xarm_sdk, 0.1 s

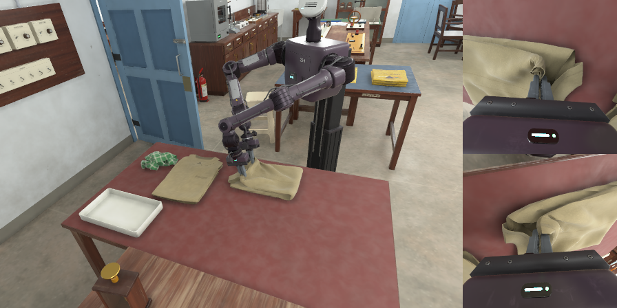R 428 3 50, 9 43 -90, -61 73 29, 4. L 526 85 50, -17 22 -96, 62 -74 -27, 4. Base. Camera 1050 1089 932, -35 -76 -55, -88 46 -7
right.set_servo_cartesian([428.0, 3.1, 49.7, 161.8, 19.2, -146.1])
right.set_gripper_position(33)
left.set_servo_cartesian([525.7, 84.9, 50.2, -164.1, -0.7, 39.6])
left.set_gripper_position(30)
base.move(0.0, 0.0, 0.0)

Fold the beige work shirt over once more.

right.set_servo_cartesian([433.2, -3.6, 43.9, 159.6, 18.9, -146.8])
right.set_gripper_position(49)
left.set_servo_cartesian([530.5, 77.5, 44.9, -164.4, -2.2, 39.1])
left.set_gripper_position(12)
base.move(-0.1, 0.1, 0.0)
